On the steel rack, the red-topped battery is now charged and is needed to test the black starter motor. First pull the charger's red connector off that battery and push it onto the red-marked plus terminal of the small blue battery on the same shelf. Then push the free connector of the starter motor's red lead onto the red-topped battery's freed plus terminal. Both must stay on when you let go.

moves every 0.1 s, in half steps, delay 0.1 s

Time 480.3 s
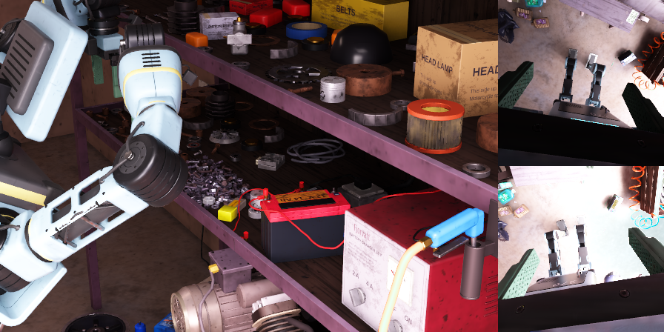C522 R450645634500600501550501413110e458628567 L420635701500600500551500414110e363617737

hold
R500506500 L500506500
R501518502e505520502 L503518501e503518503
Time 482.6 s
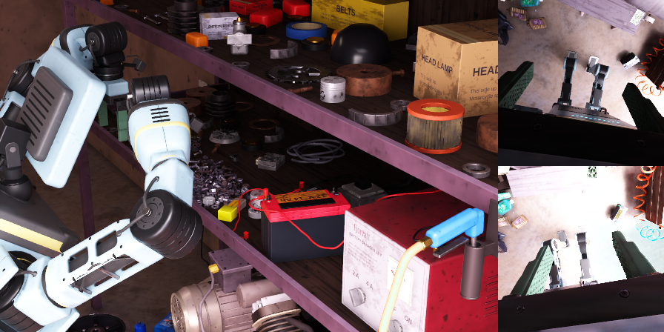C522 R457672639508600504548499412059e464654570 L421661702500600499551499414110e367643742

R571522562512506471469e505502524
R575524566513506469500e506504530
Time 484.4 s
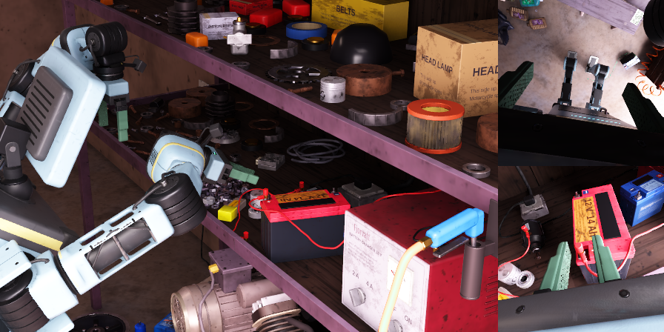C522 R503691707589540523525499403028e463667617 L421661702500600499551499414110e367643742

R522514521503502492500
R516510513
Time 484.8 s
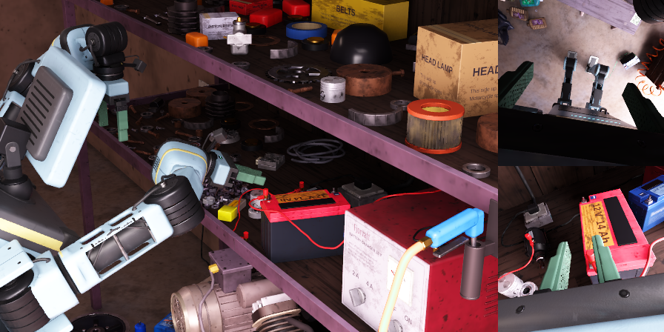C522 R507693710590536523524500403028e462670621 L421661702500600499551499414110e367643742

hold
hold
R507502495
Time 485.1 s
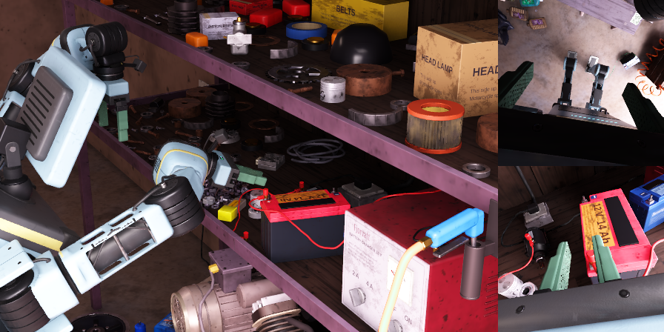C522 R507693710590536523524500403028e462670621 L421661702500600499551499414110e367643742

R511508491
R512516493
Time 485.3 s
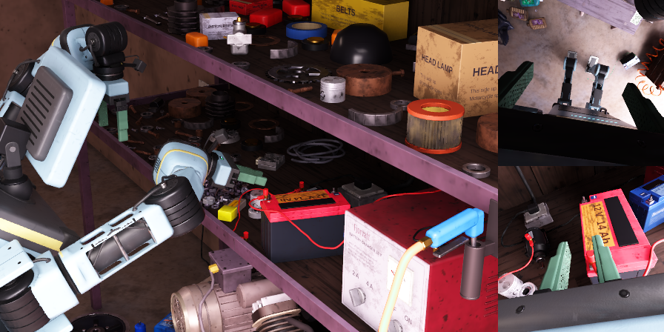C522 R508693710590536523524500403028e462670620 L421661702500600499551499414110e367643742

R509522496502500499500
R506524498 L500500500
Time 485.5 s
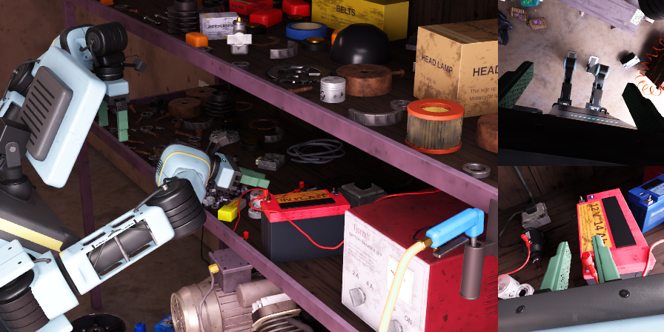C522 R510696709590536523524500403028e463671619 L421661702500600499551499414110e367643742

R504522500
R503514501
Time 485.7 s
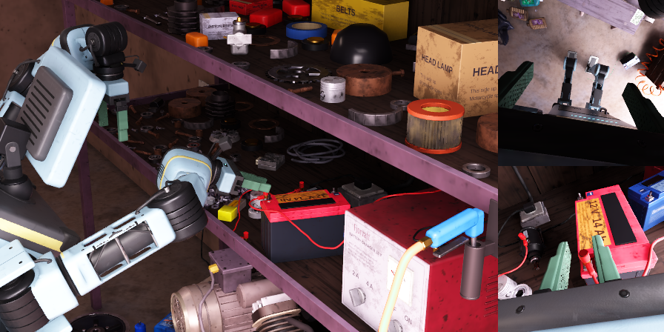C522 R510698709591536523524500403028e464673619 L421661702500600499551499414110e367643742

R503508501
R500504500
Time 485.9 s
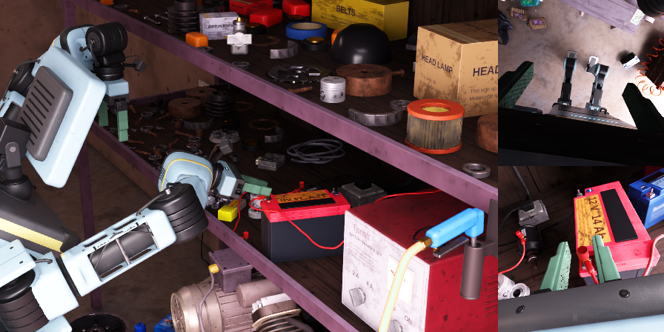C522 R510699709591536523524500403028e464673620 L421661702500600499551499414110e367643742

hold
hold
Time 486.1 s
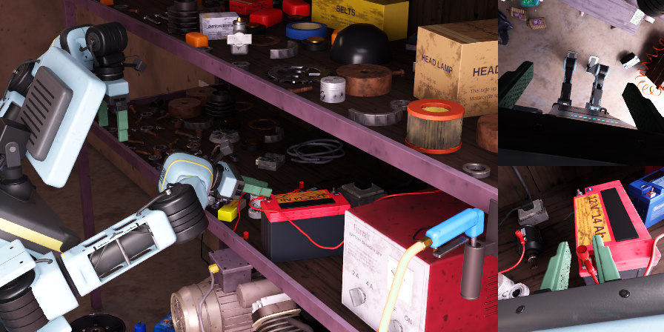C522 R510700709591536523524500403028e464673620 L421661702500600499551499414110e367643742

R500500500500500500472
hold
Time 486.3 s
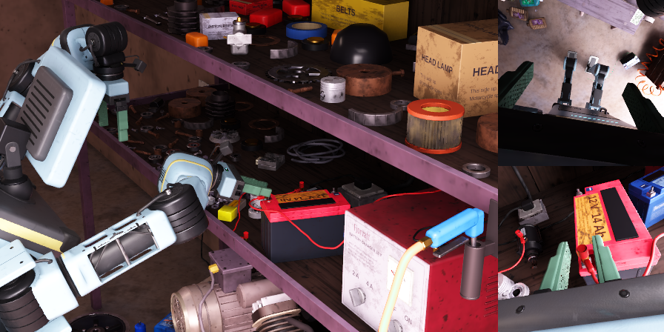C522 R510700709591536523524500403028e464673620 L421661702500600499551499414110e367643742

hold
hold
